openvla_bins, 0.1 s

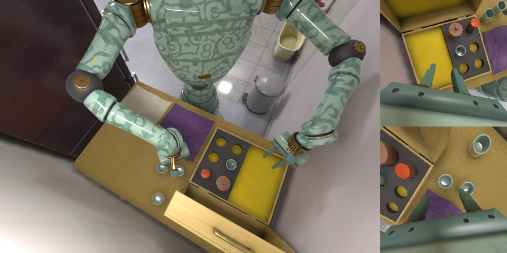R -55 151 756, 7 49 87, -93 34 -11, 71. L 307 129 675, -32 56 77, -54 -77 34, 38. Base. Camera 880, -2 -38 -93

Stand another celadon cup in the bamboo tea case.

112 130 132 131 129 128 164 128 128 128 128 128 128 88 128 128 128
